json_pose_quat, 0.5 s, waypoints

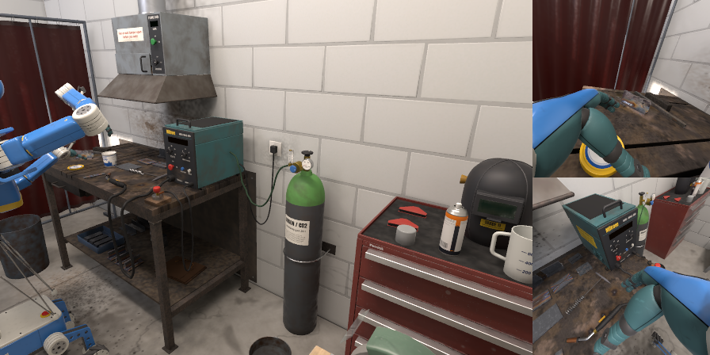R 530 -37 295, 37 58 -73, 45 -80 -41, 96, tips 15 -12 123, 21 106 124, 4 106 125. L 615 496 35, 81 18 -56, 15 -98 -10, 96, tips 15 17 120, 21 -111 121, 4 -112 122. Base. Camera -228 -1704 613, 74 59 -33, 63 -78 0
{"right": {"position": [0.530, -0.037, 0.295], "rotation": [0.269, -0.914, -0.171, -0.252], "gripper": 0.096, "thumb": [0.015, -0.012, 0.123], "index": [0.021, 0.106, 0.124], "middle": [0.004, 0.106, 0.125]}, "left": {"position": [0.615, 0.496, 0.035], "rotation": [0.077, -0.881, -0.042, -0.465], "gripper": 0.096, "thumb": [0.015, 0.017, 0.120], "index": [0.021, -0.111, 0.121], "middle": [0.004, -0.112, 0.122]}, "base": [0.000, 0.000, 0.000]}

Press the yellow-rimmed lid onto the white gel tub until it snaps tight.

{"left": {"position": [0.590, 0.510, -0.002], "rotation": [0.082, -0.880, -0.058, -0.465], "middle": [0.004, -0.112, 0.123]}}
